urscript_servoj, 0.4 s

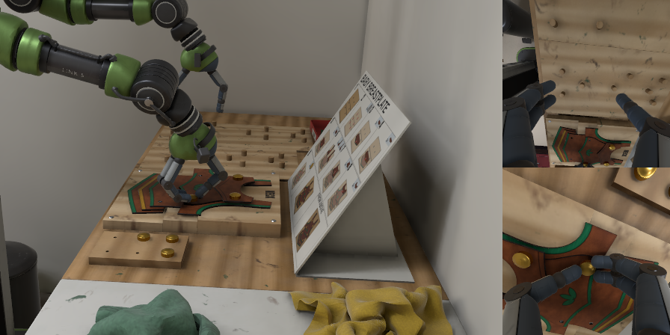R joints 2 -13 89 24 -41 142, 423 -205 9, 0 0 -100, -93 -38 0, 13, tips 0 -15 127, 12 15 129, -12 16 130. L joints -10 -16 108 -4 -52 -173, 419 167 104, -1 -1 -100, 100 -8 -1, 89, tips 0 53 145, 12 -52 147, -12 -53 146. Torso joints 832. Base. Camera 465 -1261 453, 6 94 -33, 100 -5 4
servoj([0.0411, -0.2257, 1.5517, 0.4199, -0.7124, 2.4819]) # right
rq_move(229) # right
set_thumb([0.000, -0.015, 0.127]) # right
set_index([0.012, 0.015, 0.129]) # right
set_middle([-0.012, 0.016, 0.130]) # right
servoj([-0.1746, -0.2864, 1.8861, -0.0719, -0.9124, -3.0185]) # left
rq_move(75) # left
set_thumb([0.000, 0.053, 0.145]) # left
set_index([0.012, -0.052, 0.147]) # left
set_middle([-0.012, -0.053, 0.146]) # left
set_torso([0.832])
set_base([0.000, 0.000, 0.0000])

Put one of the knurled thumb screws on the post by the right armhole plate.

servoj([0.1444, -0.1389, 1.4800, 0.7120, -1.1644, 1.6982]) # right
rq_move(215) # right
set_thumb([0.000, -0.018, 0.128]) # right
set_index([0.012, 0.018, 0.129]) # right
set_middle([-0.012, 0.019, 0.129]) # right
set_index([0.012, -0.053, 0.147]) # left
set_middle([-0.012, -0.052, 0.147]) # left
set_base([0.000, 0.000, 0.0001])
